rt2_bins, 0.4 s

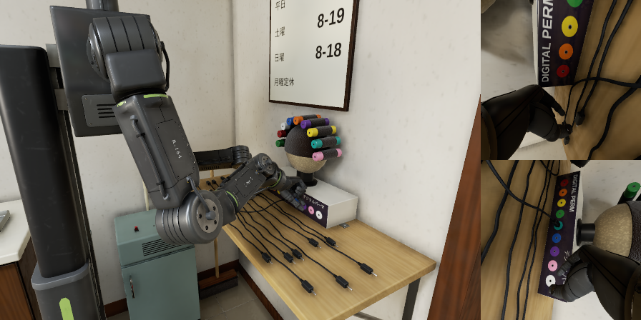R 539 -123 69, 46 -50 -74, 74 67 0, 10, tips 13 23 105, 13 55 105, 6 36 62, -8 34 55, -18 33 50. L 535 207 42, -2 68 -73, -100 -3 0, 9, tips 12 -24 105, 13 -54 105, 5 -37 62, -8 -34 56, -18 -33 50. Base. Camera 43 -704 444, 43 86 -29, 89 -45 -2

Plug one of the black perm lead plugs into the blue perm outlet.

0 127 93 128 128 128 74 226 128 128 128 128 128 128 128 128 128 128 128 128 128 128 128 128 128 128 128 128 128 225 128 128 128 128 128 128 128 128 128 128 128 128 128 128 128 128 128 128
